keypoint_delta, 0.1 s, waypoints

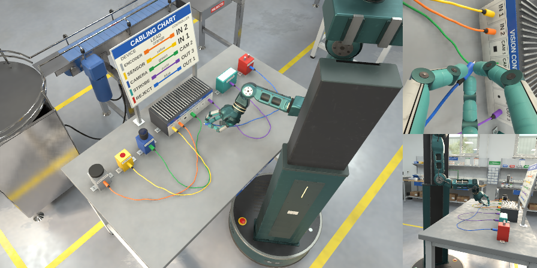R 36 1225 927, -75 65 13, -16 -38 91, 9, tips 0 -12 151, 12 7 154, -10 6 151. Base. Camera 1311, 0 82 58, 100 0 0

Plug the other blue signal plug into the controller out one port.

R492500512504502530517493551t500526483i500500500m532482473 B500500500
